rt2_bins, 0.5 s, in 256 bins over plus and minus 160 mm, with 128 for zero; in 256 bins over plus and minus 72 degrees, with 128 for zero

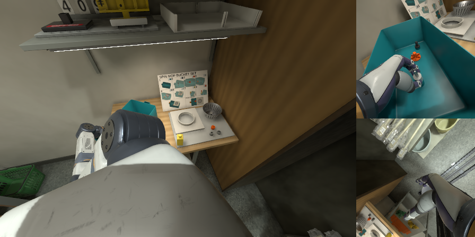R 304 -328 214, 33 86 -40, 19 -47 -86, 96, tips 15 -12 123, 21 106 124, 4 106 125, -13 107 122, -28 104 102. L -30 620 71, 30 -25 -92, -70 -71 -4, 18, tips 16 -30 124, 24 -63 125, 7 -63 125, -10 -43 56, -22 -42 51. Base. Head 62 49. Camera 87 69 753, 31 58 -76, 88 -47 0

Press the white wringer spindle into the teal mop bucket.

0 128 128 128 128 128 128 0 128 128 128 128 128 128 128 128 128 128 128 128 128 128 128 128 128 119 128 128 128 245 127 128 128 128 128 128 128 128 128 128 128 128 128 128 128 128 128 128 128 128
